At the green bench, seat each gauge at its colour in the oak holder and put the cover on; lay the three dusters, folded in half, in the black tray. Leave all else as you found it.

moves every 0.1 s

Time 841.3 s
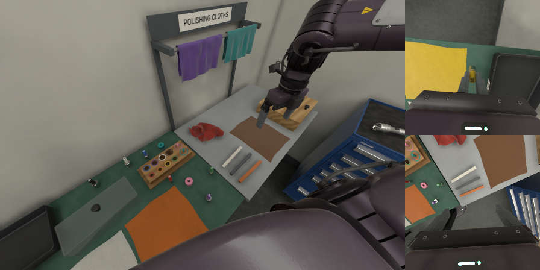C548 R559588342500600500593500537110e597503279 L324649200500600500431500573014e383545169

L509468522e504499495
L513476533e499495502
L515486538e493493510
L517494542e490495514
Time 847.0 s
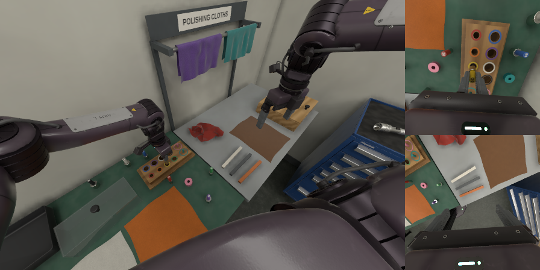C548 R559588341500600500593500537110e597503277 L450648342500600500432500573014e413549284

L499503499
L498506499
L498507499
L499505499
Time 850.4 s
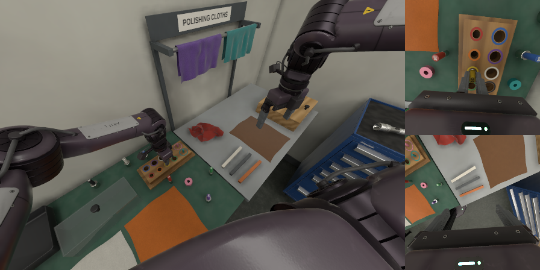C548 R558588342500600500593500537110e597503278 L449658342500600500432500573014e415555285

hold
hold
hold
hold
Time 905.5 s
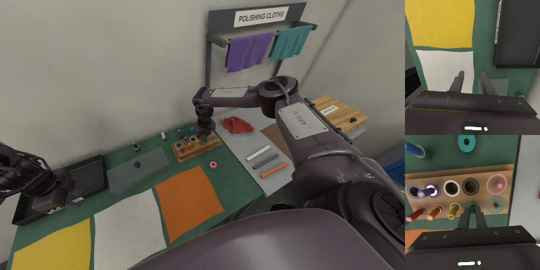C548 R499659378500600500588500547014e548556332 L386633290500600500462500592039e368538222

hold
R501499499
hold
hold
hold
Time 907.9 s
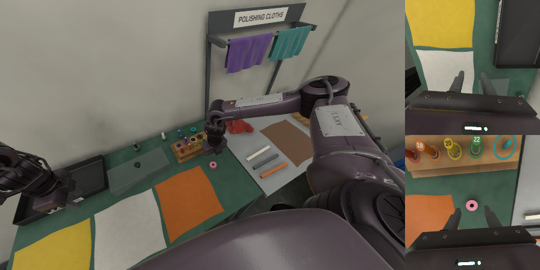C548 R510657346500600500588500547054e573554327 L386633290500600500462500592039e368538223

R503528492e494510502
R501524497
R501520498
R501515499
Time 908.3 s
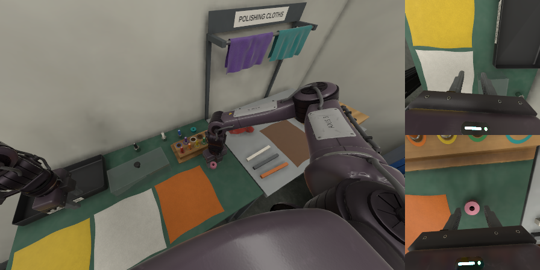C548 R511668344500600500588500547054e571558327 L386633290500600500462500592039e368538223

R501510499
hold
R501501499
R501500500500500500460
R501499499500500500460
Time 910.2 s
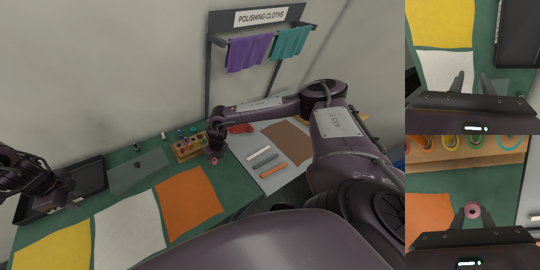C548 R511661345500600500588500547037e574554326 L386633290500600500462500592039e368538223

R503473529
R505483539
R505489544
R505492545
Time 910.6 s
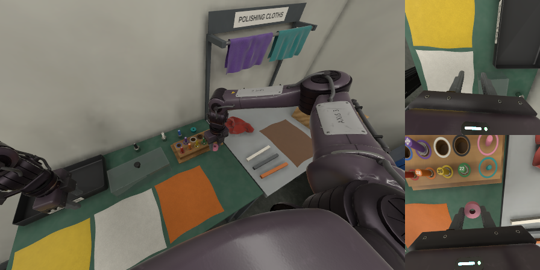C548 R513650362500600499588500547037e571550327 L386633290500600500462500592039e368538223

R503493545
R501493545
R496495543e461501508
R490498541
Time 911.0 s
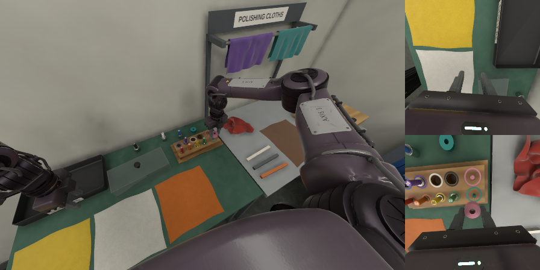C548 R513648382500600499588501547037e558550330 L386633290500600500462500592039e368538222

R486500536
R486504529
R491511518
R496516508
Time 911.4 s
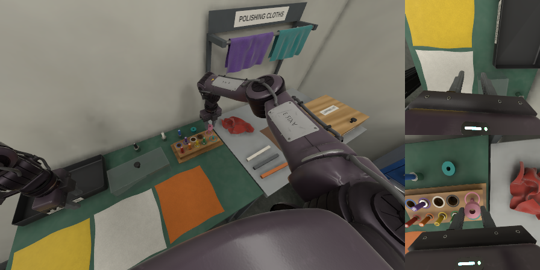C549 R507651395500600499588500547037e538556331 L386633290500600500462500592039e369538222

R500515501
R502511498
R503506497
hold
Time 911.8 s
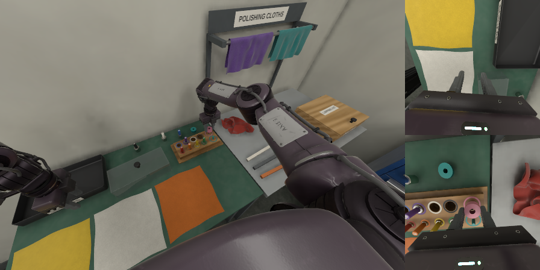C549 R507656396500600500588500547037e534561330 L386633290500600500462500592039e368538222

hold
hold
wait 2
R502498496
hold
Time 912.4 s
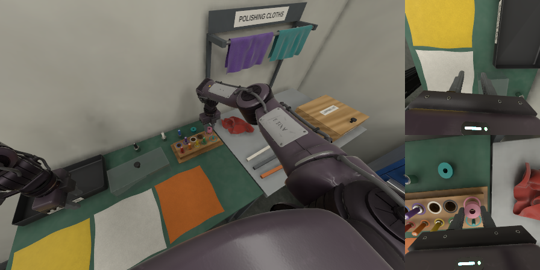C549 R507656396500600500588500547037e535561330 L386633290500600500462500592039e369538222

hold
hold
hold
R501500497
hold
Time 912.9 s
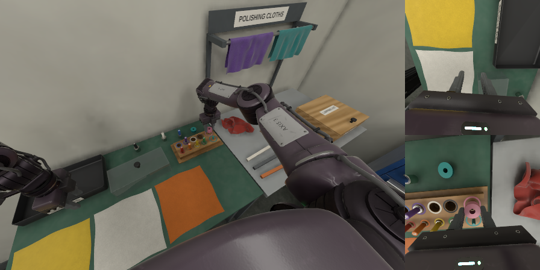C549 R507656396500600500588500547037e535561330 L386633290500600500462500592039e369538222

R502501497
R502501497
R502502497
R501502497
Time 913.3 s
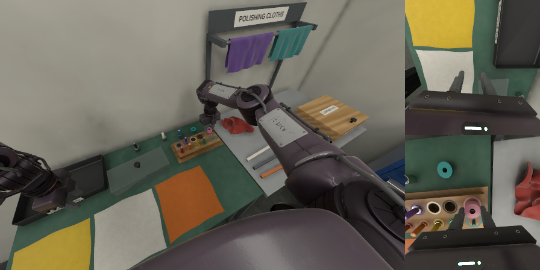C548 R507658396500600500588500547037e535562330 L386633290500600500462500592039e369538222

R502502497
R502502497
R502502497
R502502497
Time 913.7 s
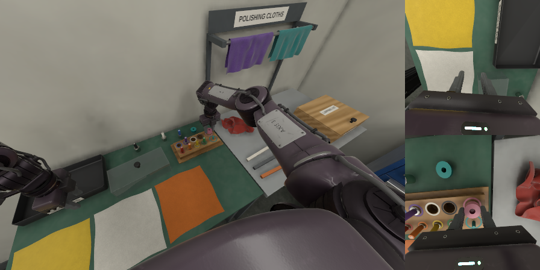C548 R507659396500600500588500547037e534563330 L386633290500600500462500592039e369538222

R502503497
R502503497
R502502497
R502502497
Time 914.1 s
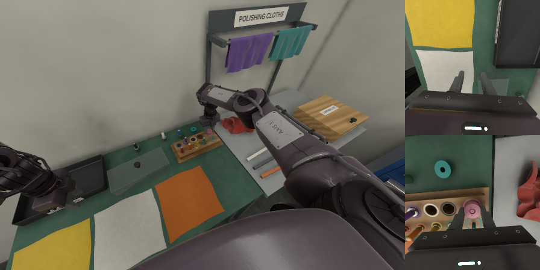C549 R507661396500600500588500547037e533564330 L386633290500600500462500592039e369538222

R502502497
R502502497
R502502497
R502503497
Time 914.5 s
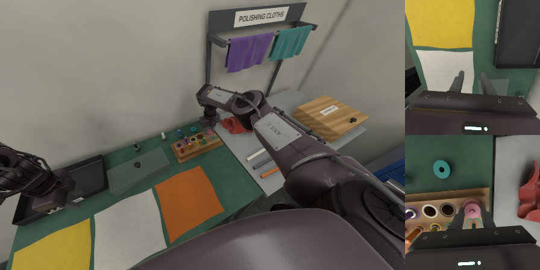C548 R507662396500600500588500547037e532565329 L386633290500600500462500592039e369538222

R502504497
R502498497
hold
hold
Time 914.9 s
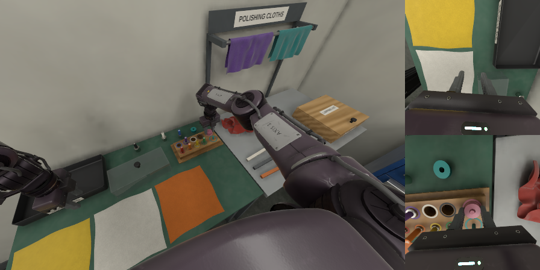C549 R507662396500600500588500547037e532565329 L386633290500600500462500592039e369538222

hold
hold
hold
R502499497500500500513
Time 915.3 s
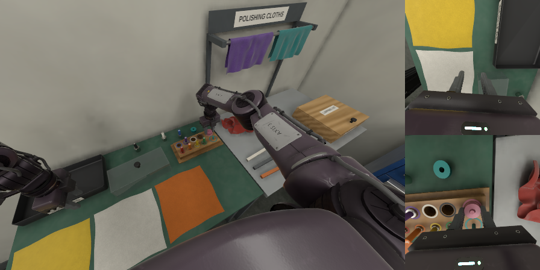C548 R507662396500600500588500547037e532565329 L386633290500600500462500592039e369538222

hold
hold
hold
hold
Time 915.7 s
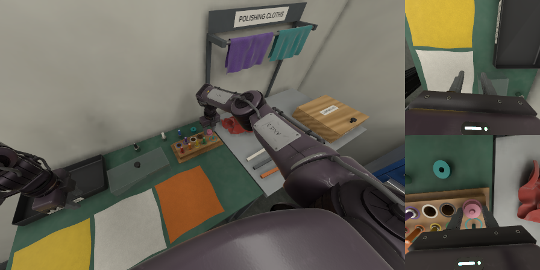C548 R507662396500600500588500547050e531566329 L386633290500600500462500592039e369538222

hold
R501498496
R501495496
R502490497
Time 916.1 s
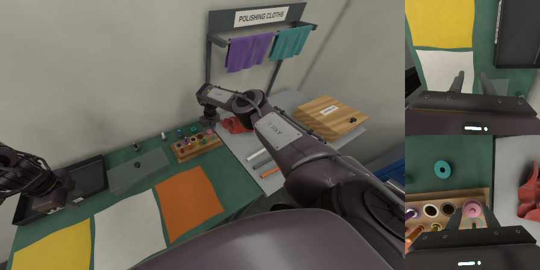C548 R507661396500600500588500547050e532565329 L386633290500600500462500592039e369538222

R502484497
R502480496
R502480496
R502481497
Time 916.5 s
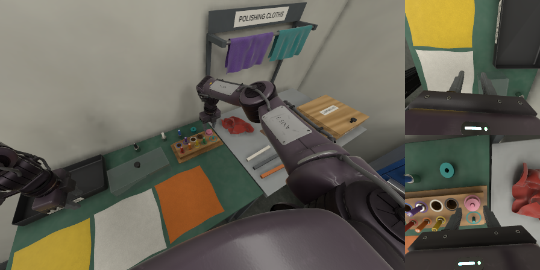C548 R507653396500600500588500547050e536559331 L386633290500600500462500592039e368538222

R502484497
R502489497
R502494498
hold
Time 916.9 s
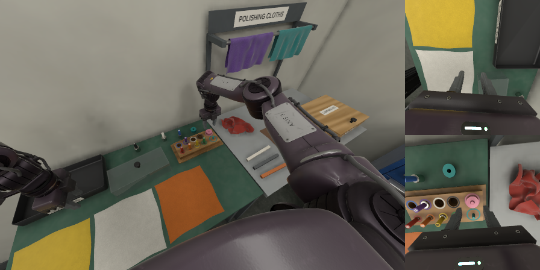C548 R507649396500600500588500547050e538556331 L386633290500600500462500592039e368538222

hold
hold
R503500496
R506499495 B502501501
R508499495 B504503502
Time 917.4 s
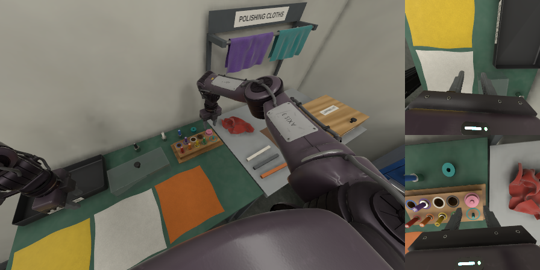C548 R508649395500600500588500547050e539556331 L386633290500600500462500592039e368538222

R509500495500501500500 B505504503
R511500494 B506504504
R514499493 B508505504
R516499492500501501500 B509506505
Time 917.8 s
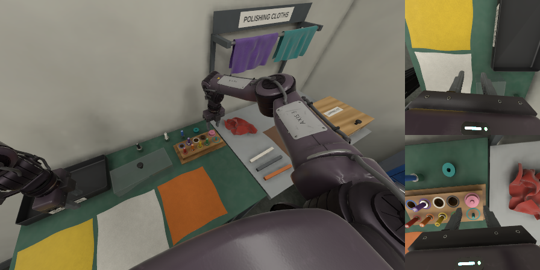C548 R512649393501600500589500546050e547555332 L386633290500600500462500592039e368538222

R518499491 B510507505
R519499491500501500500 B511507506
R520499490500502500500 B511508507
R521499490500502500500 B512509507
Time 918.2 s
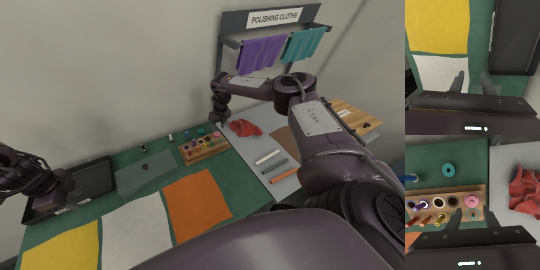C549 R520649390500600500590500544050e558553330 L386633290500600500462500592039e368538222

R523499489 B513509507
R522499489500501500500 B513509507
R522499489500502500500e519496495 B513509507
R523499488e518494494 B513509507
